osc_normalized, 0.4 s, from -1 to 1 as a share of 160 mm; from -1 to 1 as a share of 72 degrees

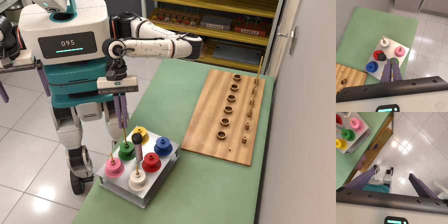R 341 -151 316, 0 0 -100, 0 -100 0, 128. L 480 155 244, 41 -4 -91, -10 -100 0, 5. Base. Camera 1232 155 1055, -68 14 -72, 21 98 -1

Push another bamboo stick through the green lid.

[0.000, 0.000, 0.000, 0.000, 0.000, 0.000, -1.00, -0.002, 0.001, -0.451, 0.000, 0.000, 0.000, 1.00, 0.000, 0.000, 0.000]
